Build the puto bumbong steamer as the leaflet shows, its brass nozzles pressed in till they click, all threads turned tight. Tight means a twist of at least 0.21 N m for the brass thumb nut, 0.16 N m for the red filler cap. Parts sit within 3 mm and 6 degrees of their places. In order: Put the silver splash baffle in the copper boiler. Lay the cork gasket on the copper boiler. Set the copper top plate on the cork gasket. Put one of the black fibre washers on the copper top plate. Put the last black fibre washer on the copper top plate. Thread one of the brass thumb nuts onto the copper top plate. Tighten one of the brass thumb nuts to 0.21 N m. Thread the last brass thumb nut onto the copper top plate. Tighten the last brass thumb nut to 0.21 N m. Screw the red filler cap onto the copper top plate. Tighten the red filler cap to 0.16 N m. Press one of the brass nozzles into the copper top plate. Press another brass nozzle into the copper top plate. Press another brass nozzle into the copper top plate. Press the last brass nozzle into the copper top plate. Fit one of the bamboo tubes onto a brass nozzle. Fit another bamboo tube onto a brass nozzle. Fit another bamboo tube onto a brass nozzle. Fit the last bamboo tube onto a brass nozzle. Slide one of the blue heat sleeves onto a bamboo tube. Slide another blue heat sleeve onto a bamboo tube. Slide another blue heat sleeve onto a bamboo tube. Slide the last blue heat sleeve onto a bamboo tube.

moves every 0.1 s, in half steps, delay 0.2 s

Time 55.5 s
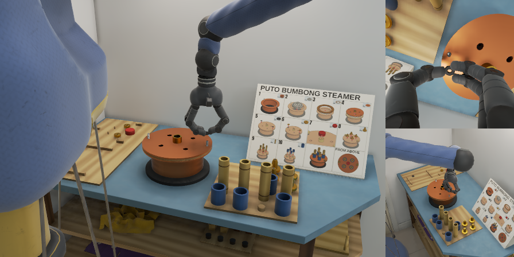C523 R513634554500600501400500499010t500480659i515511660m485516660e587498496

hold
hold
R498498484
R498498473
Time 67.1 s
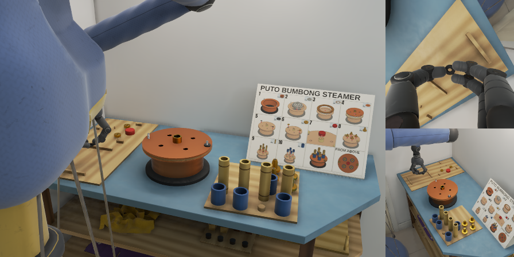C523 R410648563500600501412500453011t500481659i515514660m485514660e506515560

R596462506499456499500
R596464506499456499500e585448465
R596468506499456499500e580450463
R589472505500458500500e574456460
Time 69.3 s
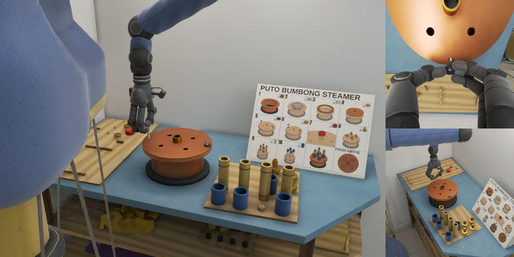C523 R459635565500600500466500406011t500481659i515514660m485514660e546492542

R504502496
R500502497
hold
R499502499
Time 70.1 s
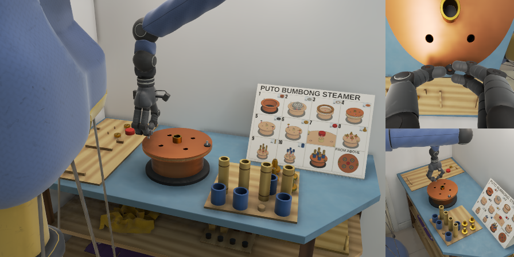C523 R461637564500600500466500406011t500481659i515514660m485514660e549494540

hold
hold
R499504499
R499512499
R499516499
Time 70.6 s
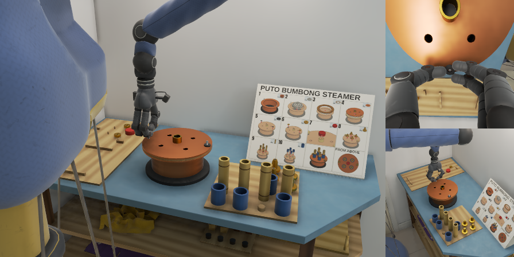C523 R461638563500600500466500406011t500481659i515514660m485514660e548494540

R499514499
R497506497
R497500497
hold
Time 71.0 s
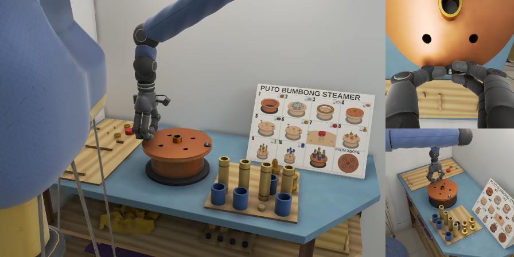C523 R461642564500600500466500406010t500481659i515514661m485514660e548497541

hold
Rt500501499i500498499m500498499
Rt500501500i500499500m500499500
Rt500498500i500502500m500502500
Rt500497500i500503500m500503500
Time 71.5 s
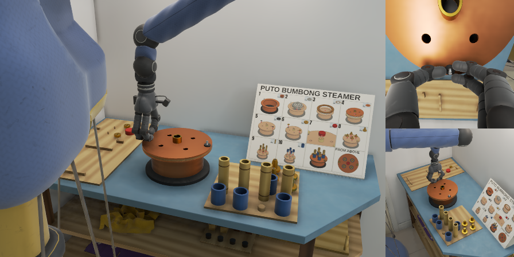C523 R461642563500600500466500406011t500481659i515514661m485514660e548497541

Rt500495500i500505500m500505500
Rt500492500i500510500m500510500
Rt500494500
hold
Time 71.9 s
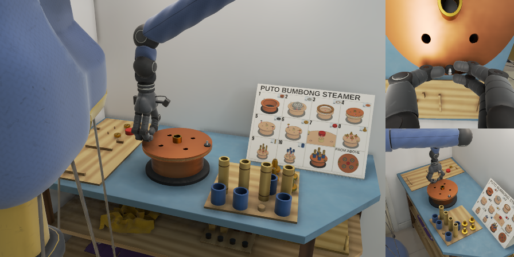C523 R461642563500600500466500406016t500478659i515517661m485517660e548497541

Rt500499500
hold
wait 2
R499492499
R499480499
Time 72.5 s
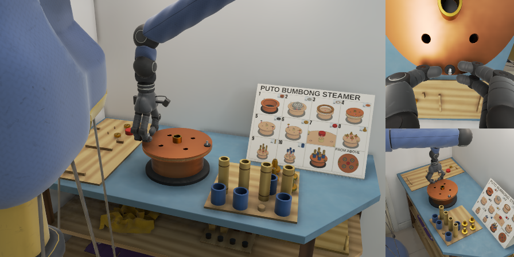C523 R461642563500600500466500406030t500472659i515525661m485525660e548497541

R497466497e506478497
R497452497e506466497
R497448500
R499452499
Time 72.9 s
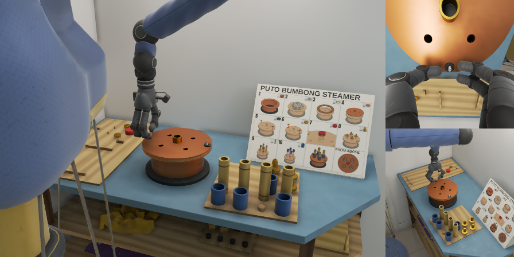C523 R461637563500600500466500406030t500472659i515525661m485525660e549494540

R500464500
R499484499
hold
hold
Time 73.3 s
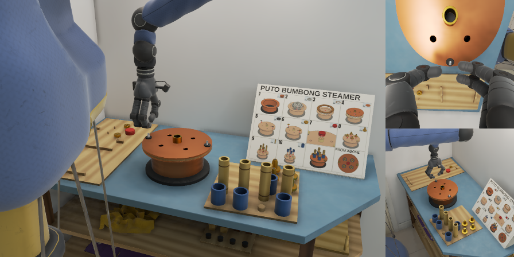C523 R461629563500600500466500406030t500472659i515525661m485525660e550488539

Rm500501500
Rt500493508i500508507m500508507
Rt500475518i500528517m500528517
Rt500456519i500550518m500550518
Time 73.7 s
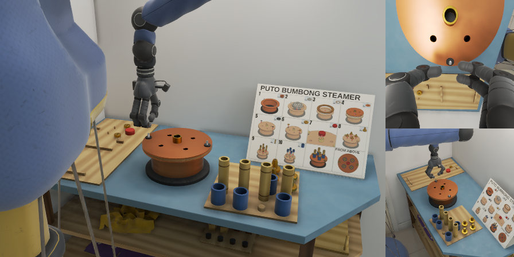C523 R461629564500600500466500406031t500472659i515526661m485526661e550488539

Rt500450510i500554509m500554509
hold
Rt500478497i500518498m500518498
Ri500506499m500506499
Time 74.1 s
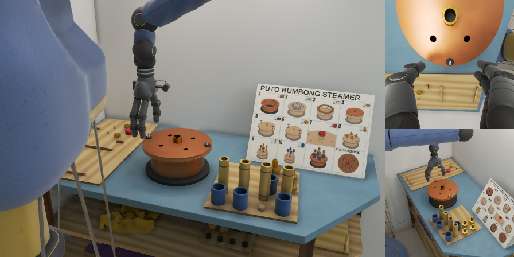C523 R461629563500600500466500406135t500423680i515580680m485580680e550488539

hold
Rt500504500i500496500m500496500
R496494499t500512500i500488500m500488500
R497492500t500511500m500489500
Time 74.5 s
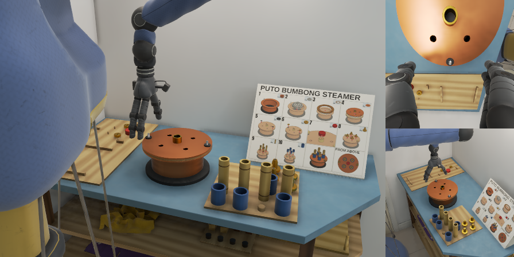C523 R461629563500600500466500406152t500409677i515591678m485591678e550488539

R497494500500498500500t500509499i500490499m500490499
R496496502t500507499i500490499m500490499
R494496500500498500500t500506500i500489500m500489500
R493494502500496500500t500506500i500488500m500488500
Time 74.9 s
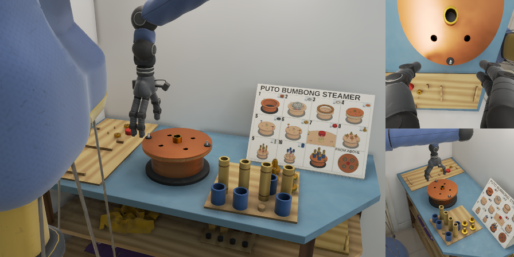C523 R461628564500600500467500406131t500422677i515576678m485576678e550487539

R492494506500492500500t500506500i500488500m500488500
R490496510500490500500t500507500i500488500m500488500
R486498514501486499500t500508500i500488500m500488500
R483500517501482499500t500508500i500488500m500488500
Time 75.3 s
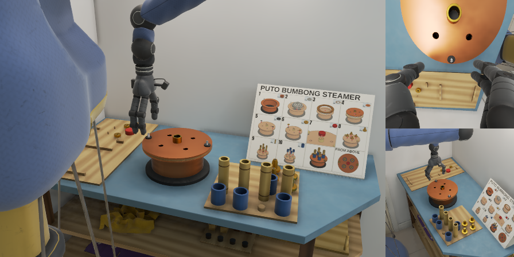C523 R460627565499600500471500404109t500430677i515562678m485562678e549487540

R481502520500480500500t500509500i500488500m500488500
R478504523500478500500t500509500i500488500m500488500
R475504526500474500500t500509500i500488500m500488500
R474506527500472500500t500509500i500488500m500488500
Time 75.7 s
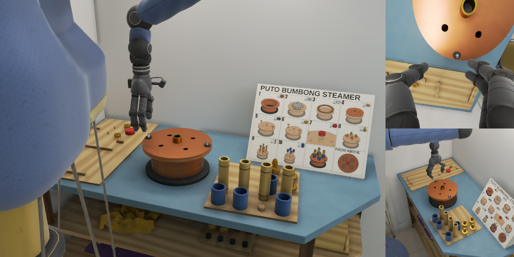C523 R457628570500600500485500401085t500440677i515547678m485547678e545487543

R474508530500470500500t500511500i500488500m500488500e467500521
R470510532500468500500t500512500i500495500m500495500e461496524
R470512535500468500500t500512500i500495500m500495500
R470512535503466500500t500512500i500497500m500497500
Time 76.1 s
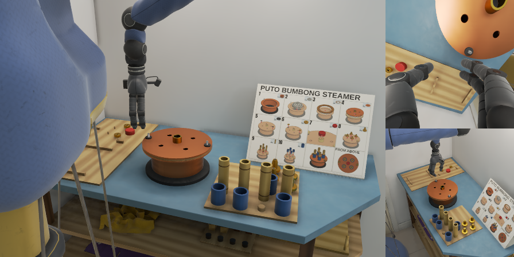C523 R452630576500600500504500400062t500450677i515535678m485535678e538487548

R468514533501466501500t500501500i500499500m500499500
R468514533500466500500t500503499i500496499m500496499
R470514535501466499500t500504500i500499500m500499500
R468514536501466501500
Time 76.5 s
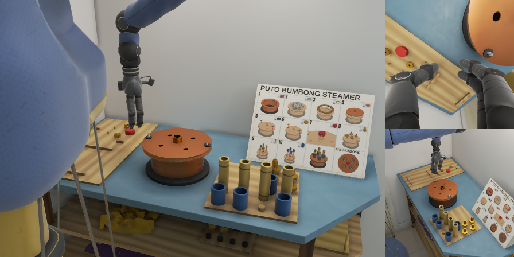C523 R445634585500600499532499405046t500462677i515530678m485530678e529487553

R470516535501466501500t500505500
R473516535501468499500t500502499i500498500m500498500
R470516535500466500500t500502500i500501500m500501500e461522518
R467516535501466501500i500501500m500501500
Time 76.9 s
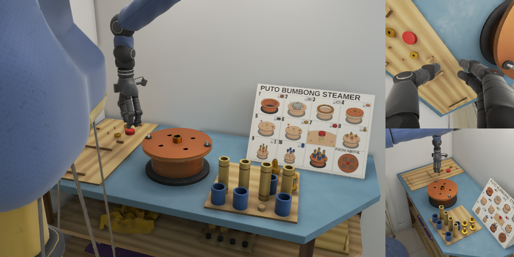C523 R439637592500600500553500415040t500467677i515529678m485529678e519488557

R470516535503468500500i500501500m500501500e468530511
R470516532501468499500
R471518533500468500500
R471520533501468501500
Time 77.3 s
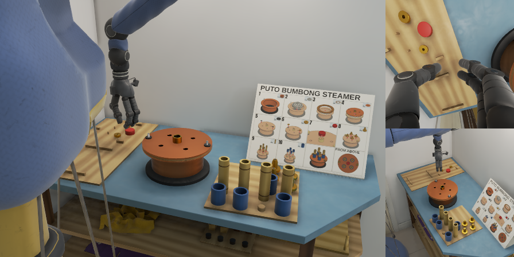C523 R432642601500600500575500434038t500469677i515530678m485530678e511492561

R472520532501470501500
R472518529501470501500
R475516526501472499500
R478514523501476499500
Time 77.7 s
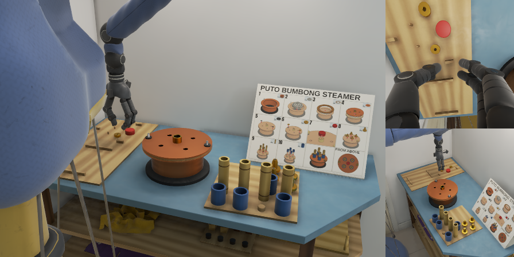C523 R427646608500600499588500452038t500469677i515530678m485530678e501495563

R479514522501480501500
R483514520501482501500
R485514516500484500500
R485512513501486499500e480524500
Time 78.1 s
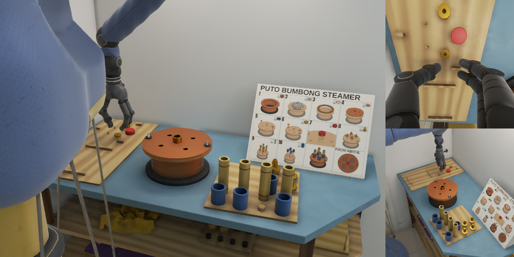C523 R422651614500600500595500469038t500469677i515530678m485530678e492497565

R488512510503488500500e493532499
R492512506500492500500e494530497
R496506504500496500500
R496504499
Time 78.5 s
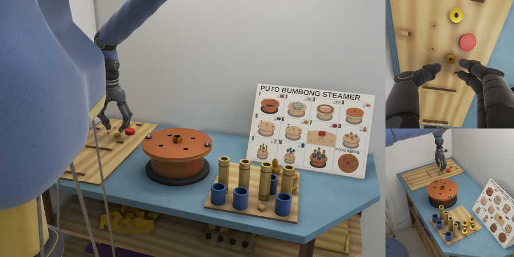C523 R419655618500600500598500481038t500469677i515530678m485530678e488501566

R497502497
hold
hold
R497492500500528500500
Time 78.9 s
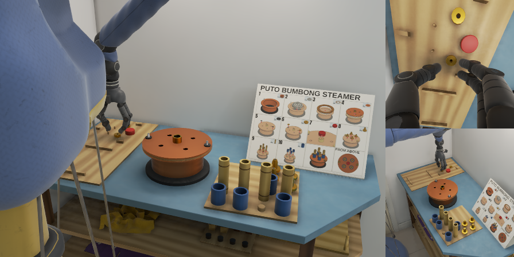C523 R419656618500600500598500482038t500469677i515530678m485530678e488503566

R500486503500558500500
R503488503501578499500
R503492506501590499500
R500498506500592500500
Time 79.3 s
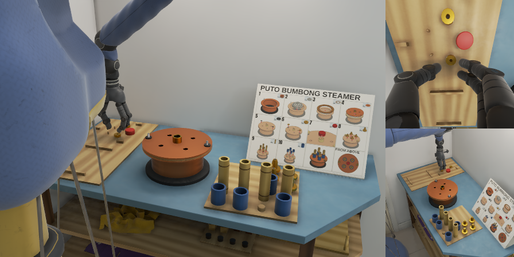C523 R419655619500600500592500462038t500469677i515530678m485530678e490505565

R502502504500590500500
R500506503501580499500
R500508503501566499500
R497504500500536500500
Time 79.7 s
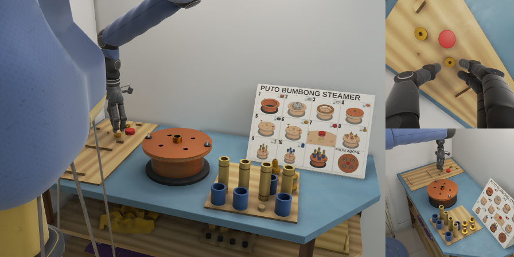C523 R420655620500600500540500408038t500469677i515530678m485530678e495514563

R499500499500510500500
hold
hold
R497514497
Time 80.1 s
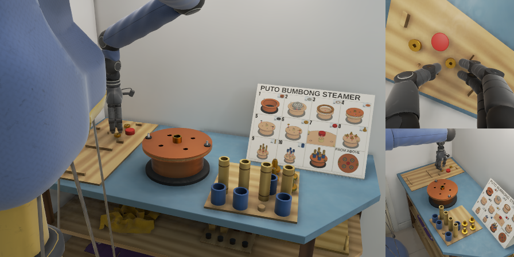C523 R420656621500600500517500401038t500469677i515530678m485530678e495519562

R497532497
R499534499e482520499
R499524499
R497512497
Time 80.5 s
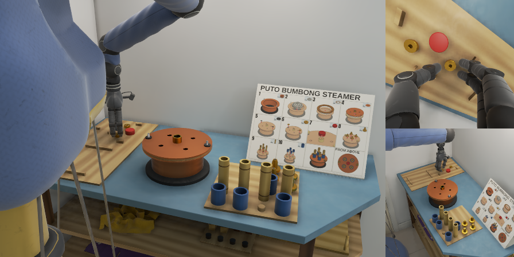C523 R420660621500600500517500402038t500469677i515530678m485530678e494522561

hold
R500500497
hold
Rt500504500i500496500m500496500
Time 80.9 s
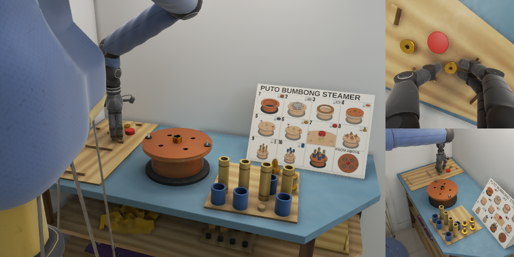C523 R420663621500600500518500402038t500469677i515530678m485530678e493523561

Rt500505500i500495500m500495500
Rt500505500i500495500
Rt500505500i500495500m500495500
Rt500505500i500495500m500495500
Rt500506500i500495500m500495500
